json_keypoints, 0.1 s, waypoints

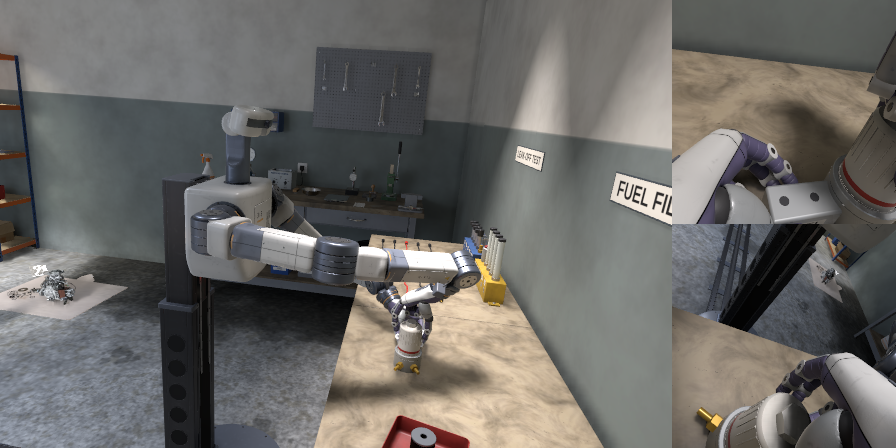R 592 -158 985, 1 1 -100, -91 42 0, 63, tips 15 8 124, 24 86 125, 6 85 125, -10 40 66, -22 39 59. L 596 -81 901, 0 -76 -64, -100 0 0, 28, tips 15 -25 124, 24 -67 125, 6 -68 126, -10 -43 56, -22 -41 51. Base. Camera 515 -1205 1531, -13 96 -26, 99 15 7
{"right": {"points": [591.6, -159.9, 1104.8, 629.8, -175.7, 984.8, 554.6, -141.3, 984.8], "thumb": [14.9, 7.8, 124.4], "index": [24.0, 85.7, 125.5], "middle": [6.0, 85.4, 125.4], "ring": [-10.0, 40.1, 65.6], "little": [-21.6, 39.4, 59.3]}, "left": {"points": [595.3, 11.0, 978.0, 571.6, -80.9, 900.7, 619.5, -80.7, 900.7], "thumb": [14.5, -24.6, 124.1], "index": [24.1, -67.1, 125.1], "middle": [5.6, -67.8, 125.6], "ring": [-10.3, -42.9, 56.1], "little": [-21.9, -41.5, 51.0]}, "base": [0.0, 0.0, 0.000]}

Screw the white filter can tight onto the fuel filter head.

{"right": {"points": [592.2, -159.6, 1104.9, 626.5, -152.3, 985.0, 558.4, -166.4, 984.8], "thumb": [15.0, 14.5, 124.4], "index": [24.0, 78.1, 125.5], "middle": [6.0, 77.3, 125.5], "ring": [-10.1, 40.2, 65.7], "little": [-21.5, 38.9, 59.3]}, "left": {"points": [595.8, 11.0, 978.0, 579.2, -80.8, 900.7, 612.9, -80.7, 900.6], "thumb": [17.8, -56.6, 112.1], "index": [21.8, -50.7, 120.2], "middle": [5.4, -52.0, 119.5], "ring": [-10.6, -42.4, 55.8], "little": [-21.5, -41.4, 50.9]}, "base": [-0.1, 0.0, 0.000]}
